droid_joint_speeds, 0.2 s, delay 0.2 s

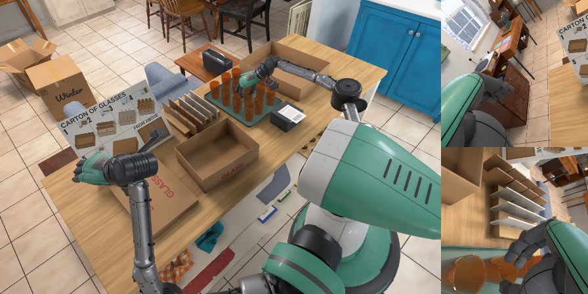R joints 110 63 -106 61 116 -52 -61, 632 -480 155, 23 -25 -94, 71 70 -1, 22, tips 15 29 124, 24 65 125, 6 65 126, -10 40 67, -21 39 60. L joints 98 50 -36 98 54 -107 34, 525 308 455, 27 4 -96, -95 -17 -27, 96, tips 15 12 123, 21 -106 124, 4 -106 125, -13 -107 122, -28 -104 102. Torso joints 257. Base. Camera 36 446 1029, 43 -50 -75, -80 -60 -5

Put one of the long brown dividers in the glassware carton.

[0.00, -0.01, 0.00, 0.00, -0.01, 0.00, 0.01, 0.78, 0.000, 0.000, 0.000, 0.000, 0.000, 0.000, 0.000, 0.000, 0.000, 0.000, 0.000, 0.000, 0.000, 0.000, 0.000, -0.01, 0.01, 0.00, -0.01, 0.00, 0.02, -0.01, 0.00, 0.000, 0.000, 0.000, 0.000, 0.000, 0.000, 0.000, 0.000, 0.000, 0.000, 0.000, 0.000, 0.000, 0.000, 0.000, 0.000, 0.005, -0.220, 0.61]
